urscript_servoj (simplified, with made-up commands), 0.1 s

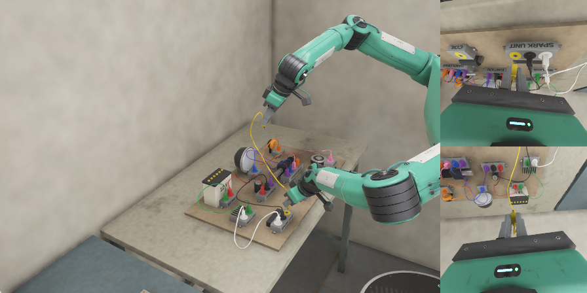R joints 118 -6 -111 66 -80 76 -101, 687 127 1221, 43 -7 -90, 16 99 0, 11. L joints 88 52 -115 115 46 -37 51, 594 187 934, 50 -35 -79, 57 82 0, 11. Torso joints 712. Base. Camera 468 1297 1740, 28 -84 -46, -96 -29 -6
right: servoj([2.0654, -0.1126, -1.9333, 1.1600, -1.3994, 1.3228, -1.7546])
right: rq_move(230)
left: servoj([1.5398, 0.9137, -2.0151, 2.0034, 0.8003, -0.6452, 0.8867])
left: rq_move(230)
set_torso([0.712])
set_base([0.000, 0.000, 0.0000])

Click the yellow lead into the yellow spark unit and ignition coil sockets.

right: rq_move(255)
left: servoj([1.5247, 0.9117, -2.0130, 1.9959, 0.7857, -0.6400, 0.8912])
left: rq_move(255)
set_base([0.000, 0.000, -0.0002])
